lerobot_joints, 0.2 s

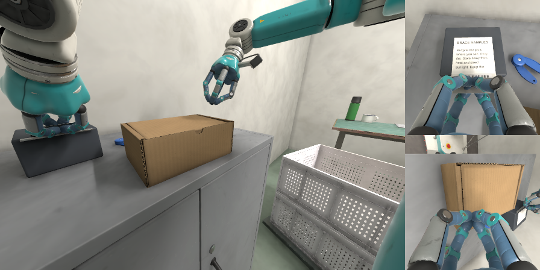R joints 92 92 -90 101 -41 71 153, 427 -332 1033, -3 57 -82, 71 59 38, 5, tips 0 -10 121, 6 0 123, 0 9 122, -7 0 122. L joints 101 20 -84 96 -125 93 64, 510 -14 992, 69 14 -71, 62 -61 50, 2, tips 0 7 121, 7 0 121, 0 -8 120, -8 0 121. Torso joints 414. Base. Head -40 17. Camera 150 -60 1052, 73 -62 -30, -65 -76 0
{"right_j1.pos": 92.1, "right_j2.pos": 91.9, "right_j3.pos": -89.7, "right_j4.pos": 101.2, "right_j5.pos": -40.6, "right_j6.pos": 71.0, "right_j7.pos": 153.2, "right_grip.pos": 4, "right_thumb_x.pos": 0.0, "right_thumb_y.pos": -9.7, "right_thumb_z.pos": 121.1, "right_index_x.pos": 6.1, "right_index_y.pos": 0.0, "right_index_z.pos": 122.9, "right_middle_x.pos": 0.0, "right_middle_y.pos": 8.7, "right_middle_z.pos": 121.6, "right_ring_x.pos": -6.9, "right_ring_y.pos": 0.0, "right_ring_z.pos": 122.4, "left_j1.pos": 101.2, "left_j2.pos": 19.6, "left_j3.pos": -84.3, "left_j4.pos": 96.0, "left_j5.pos": -124.5, "left_j6.pos": 92.6, "left_j7.pos": 64.4, "left_grip.pos": 1, "left_thumb_x.pos": 0.0, "left_thumb_y.pos": 6.6, "left_thumb_z.pos": 121.2, "left_index_x.pos": 7.3, "left_index_y.pos": 0.0, "left_index_z.pos": 120.9, "left_middle_x.pos": 0.0, "left_middle_y.pos": -8.3, "left_middle_z.pos": 120.1, "left_ring_x.pos": -8.3, "left_ring_y.pos": 0.0, "left_ring_z.pos": 121.0, "t1.pos": 414.4, "forward.pos": 0.0, "left.pos": 0.0, "turn_left.pos": 0.0, "pan.pos": -40.2, "tilt.pos": 17.3}

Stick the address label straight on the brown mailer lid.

{"right_j1.pos": 92.1, "right_j2.pos": 91.8, "right_j3.pos": -89.7, "right_j4.pos": 101.1, "right_j5.pos": -40.6, "right_j6.pos": 71.0, "right_j7.pos": 153.2, "right_grip.pos": 1, "right_thumb_x.pos": 0.0, "right_thumb_y.pos": -9.3, "right_thumb_z.pos": 121.0, "right_index_x.pos": 2.5, "right_index_y.pos": 0.0, "right_index_z.pos": 121.2, "right_middle_x.pos": 0.0, "right_middle_y.pos": 6.1, "right_middle_z.pos": 120.8, "right_ring_x.pos": -4.2, "right_ring_y.pos": 0.0, "right_ring_z.pos": 121.2, "left_j1.pos": 103.0, "left_j2.pos": 20.1, "left_j3.pos": -82.4, "left_j4.pos": 96.7, "left_j5.pos": -122.4, "left_j6.pos": 94.2, "left_j7.pos": 63.7, "left_grip.pos": 0, "left_thumb_x.pos": 0.0, "left_thumb_y.pos": 1.2, "left_thumb_z.pos": 118.2, "left_index_x.pos": -0.7, "left_index_y.pos": 0.0, "left_index_z.pos": 115.7, "left_middle_x.pos": 0.0, "left_middle_y.pos": -1.4, "left_middle_z.pos": 116.1, "left_ring_x.pos": 0.7, "left_ring_y.pos": 0.0, "left_ring_z.pos": 115.7, "t1.pos": 414.5, "forward.pos": 0.0, "left.pos": 0.0, "turn_left.pos": 0.0, "pan.pos": -40.1, "tilt.pos": 17.3}
